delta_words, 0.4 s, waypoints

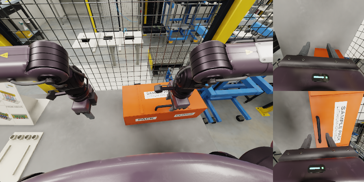R 161 425 246, -1 99 14, -11 -14 98, 49. L -202 427 213, 0 100 0, -11 0 99, 58. Base. Head -6 53. Camera 628, 0 80 60, 100 0 0

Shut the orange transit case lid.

R right 44 up 31 near 8 tipaway 1 open 9 L right 0 ccw 1 B500501500
